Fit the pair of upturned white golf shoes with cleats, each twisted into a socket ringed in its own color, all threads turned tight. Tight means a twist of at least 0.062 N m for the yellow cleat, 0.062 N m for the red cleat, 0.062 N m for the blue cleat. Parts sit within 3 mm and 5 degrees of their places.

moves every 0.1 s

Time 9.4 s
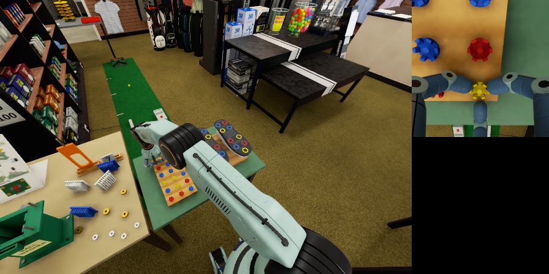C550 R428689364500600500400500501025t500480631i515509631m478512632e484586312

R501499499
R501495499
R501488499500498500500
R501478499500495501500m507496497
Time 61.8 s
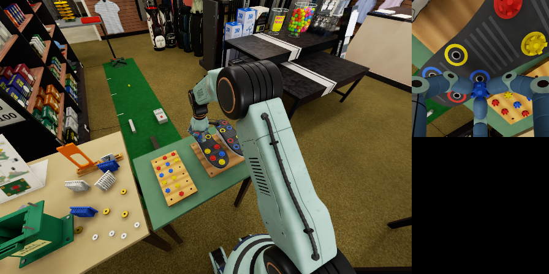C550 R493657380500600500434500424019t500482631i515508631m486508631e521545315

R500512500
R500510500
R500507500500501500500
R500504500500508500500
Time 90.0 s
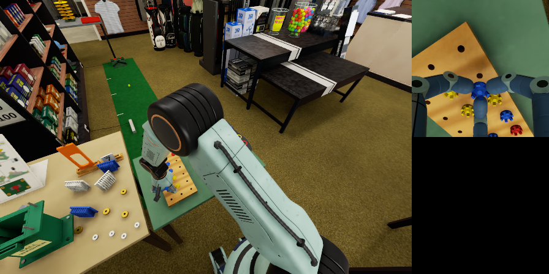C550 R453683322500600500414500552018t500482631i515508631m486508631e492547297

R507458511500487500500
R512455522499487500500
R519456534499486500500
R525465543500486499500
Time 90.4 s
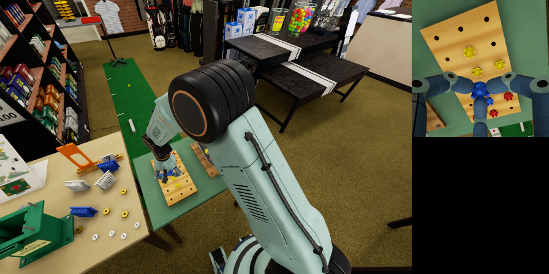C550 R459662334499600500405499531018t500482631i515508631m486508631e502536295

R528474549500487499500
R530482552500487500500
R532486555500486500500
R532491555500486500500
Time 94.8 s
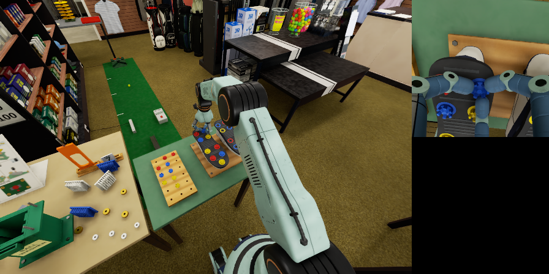C550 R497660398498600494600502498018t500483631i515505632m486512633e523562327

R499497500499532497500t500507496i487497491m510487489
R499498500
R499499500500502500500t500506497i486499492m509484488
hold
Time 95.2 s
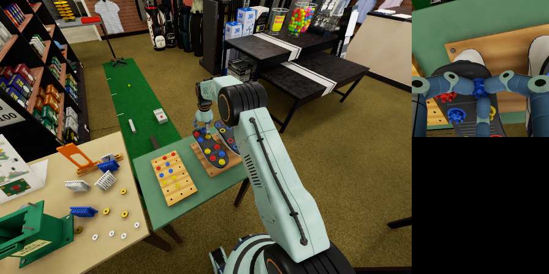C550 R497660398498600494598501479018t500483631i514505631m486512633e523562327

Rt500506497m509483488
R498499499t500505498i491498495m510490491
R498497499503500499500t500502499i497499498m503496497
R497494498507498498500t500499499i501500500m500502500
R495487493506488499500t500496499i504501500m498503500
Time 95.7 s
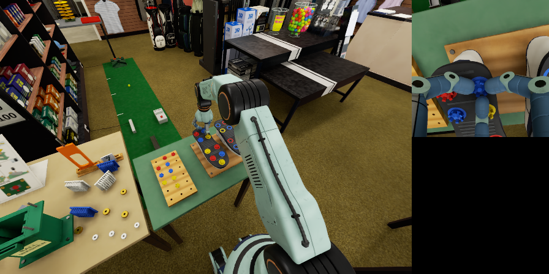C550 R497659397499600497598500479018t500483631i514507632m485511633e522558325

R493482486502477499500t500494500i505502500m496504500
R489481476500469499500t500494501i507505501m493502500
R484481466499464500500t500496502m494500500
R479484456499463500500
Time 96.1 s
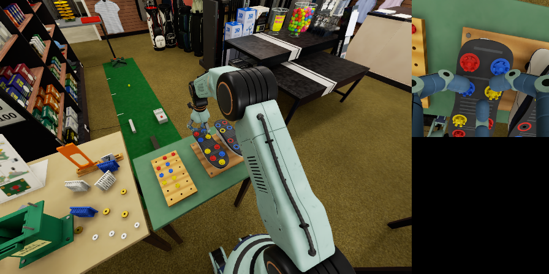C550 R492651388500600501597500523031t500476631i520510632m480514633e521547317

R476488449499462500500i502502500m498499499
R475493447499462500500
R475498448499462500500i500501500m500499500
R475502448499463501500
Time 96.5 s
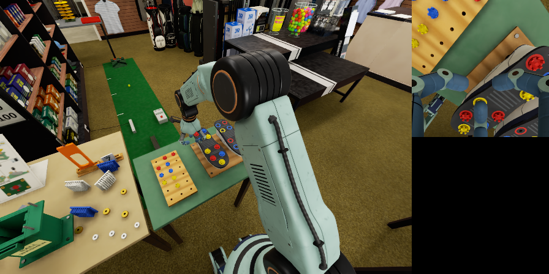C550 R482647365501600501569499573034t500475633i522512632m478513632e517535305

R475506447499463501500
R476511449500463500500
R476517450500462500500
R478526454499462500500
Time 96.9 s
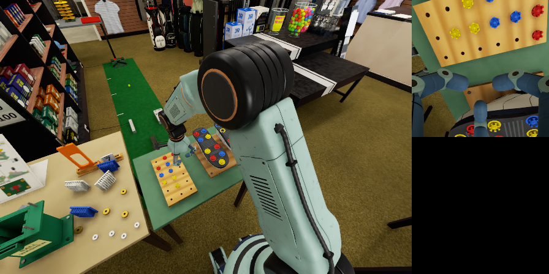C550 R471652342500600501518499598033t500475633i521512632m478513633e512530295

R481535461499463500500
R486543471499463500500
R491547480499462500500
R495541490499462501500
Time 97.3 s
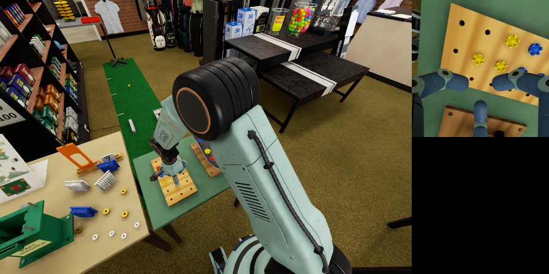C550 R465670329501600500463500593033t500476633i521512632m478513633e503537297

R498534496499463501500
R500523499500469501500
R500514500500476501500
R500507500500486500500
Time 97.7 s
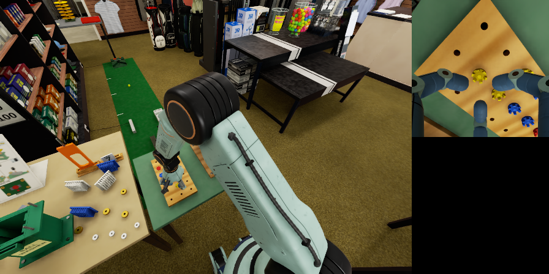C550 R464681328500600500424500565033t500476633i521512632m478513633e498544300

hold
hold
hold
R500508500
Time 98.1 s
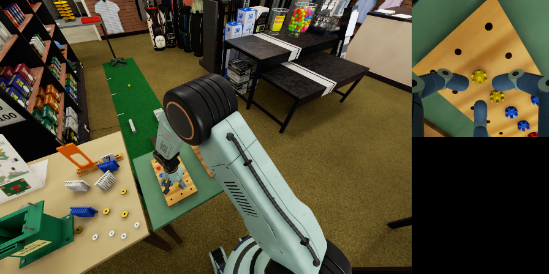C550 R464682328500600500422500562033t500476633i521512632m478513633e498545301

R500516500
R500517501
R500513500
R501509500
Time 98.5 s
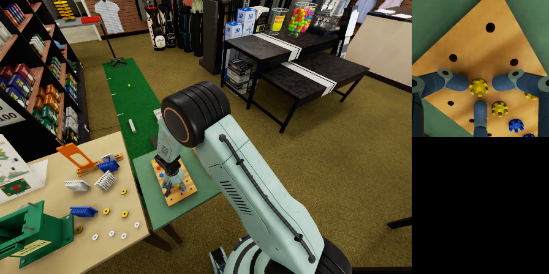C550 R464688328500600500422500562033t500476633i521512632m478513633e495549303

R500506500
R500503500
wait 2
Rt500505500i496498500m504498500
hold
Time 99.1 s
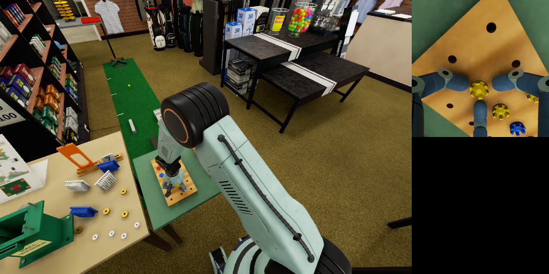C550 R464689328500600500422500562032t500477633i521512632m479512632e495550303

Ri496498500m504498500
R500501500t500503500i496498500m504498500
Rt500503500m504498500
Rt500500501i496498500
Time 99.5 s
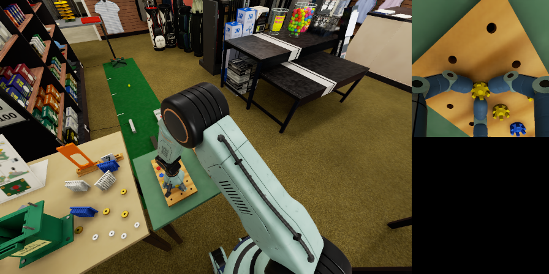C550 R464689328500600500422500562021t500481632i516510632m484509632e495550303

Rt500499500i500500501m499500500
Rt500502498i496498498m503498498
Rt500505496i493496495m507496495
Rt500508495i490494493m510494493
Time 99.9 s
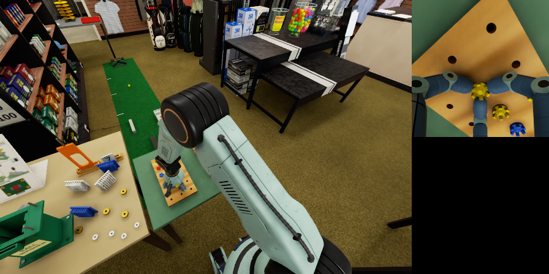C550 R464689328500600500422500562019t500482632i515509632m485508631e495550303

R500499500t500507496m509495494
R500495500t500506497i491495495
R500487500500497500500
R501479500500492500500
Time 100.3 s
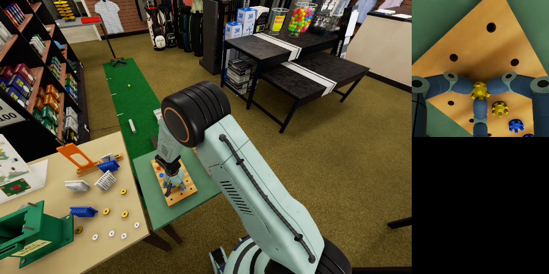C550 R464687328500600500421500561018t500482631i515508631m486508631e496548302

R503470501500488500500
R507460503500487500500
R514454507500488500500
R524454510499488500500
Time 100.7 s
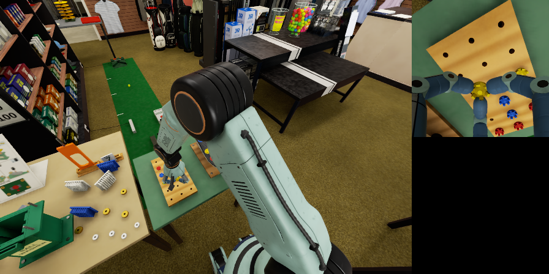C550 R467671330500600501411500546018t500482631i515508631m486508631e504537297

R534457514499487500500
R543465518500488500500
R548475520500488500500
R551482521500488499500
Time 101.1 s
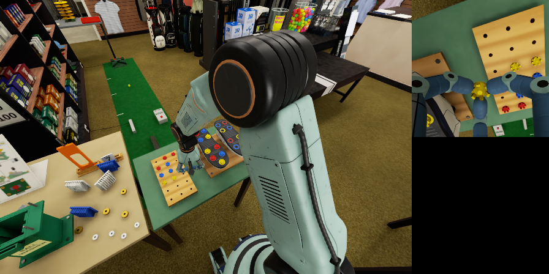C550 R485655337499600500404499528018t500482631i515508631m486508631e519526293

R553487522500487499500
R554490522500487499500
R555493523500487499500
R554496523500488500500
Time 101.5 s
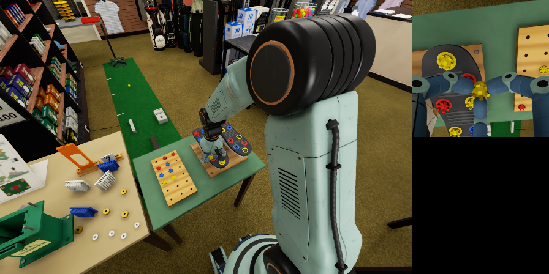C550 R509650346500600500400500509018t500482631i515508631m486508631e530523294

R555499523500488500500
R554501522500488499500
R554502522500487499500
R551504522501487499500
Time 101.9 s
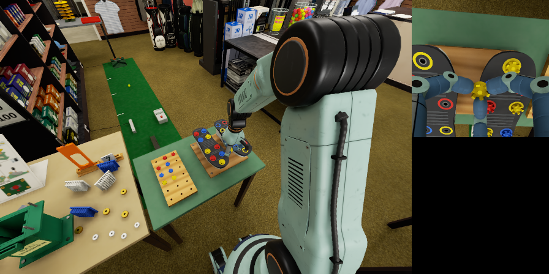C550 R532650356499600499400499491018t500482631i515508631m486508631e540524299

R544505519501487499500
R536506515500487499500
R526506511500487499500
R517505507501488500500
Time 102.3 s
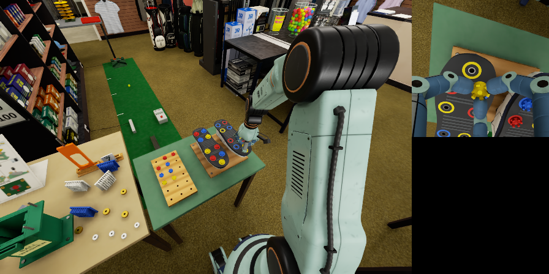C550 R548653362500600499404500472018t500482631i515508631m486508631e546527304

R509503504501491500500
hold
R500500500500499499500
hold
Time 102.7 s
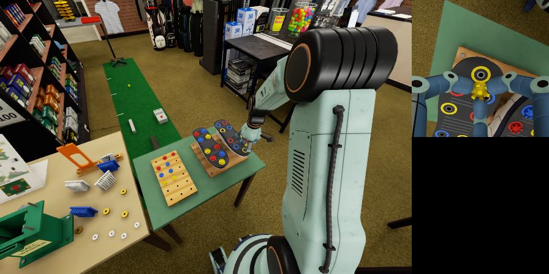C550 R551653364500600500407500464018t500482631i515508631m486508631e547528305

hold
R500508499t500507496i489493492m510493494
R500516498t500508496
R500516499m510493493
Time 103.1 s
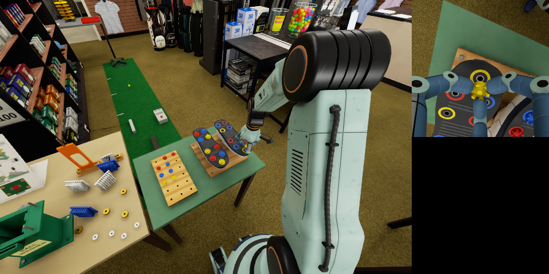C550 R551657363500600500407500464018t500482631i515508631m486508631e547529306

R500512500
R500510500
R500507500500501500500
R500504500500508500500
